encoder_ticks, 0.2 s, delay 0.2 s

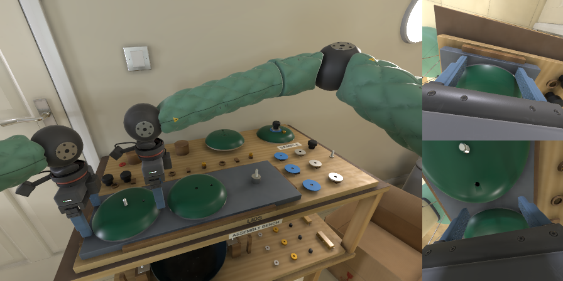R joints 107 8 -99 102 -75 79 2, 623 225 79, 0 0 -100, 100 -1 0, 90. L joints 119 73 -116 124 97 -87 -41, 611 403 59, 0 0 -100, 100 -1 0, 90. Torso joints 473. Base. Camera 182 187 455, 85 -23 -47, -28 -96 -4
3266,2134,916,3209,1190,2950,2075,90,3398,2876,730,3462,3151,1061,1581,90,473,0,0,2048

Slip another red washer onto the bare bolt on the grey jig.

3265,2137,917,3089,1210,2986,1956,41,3438,2861,765,3469,3206,1015,1604,90,472,0,0,2048
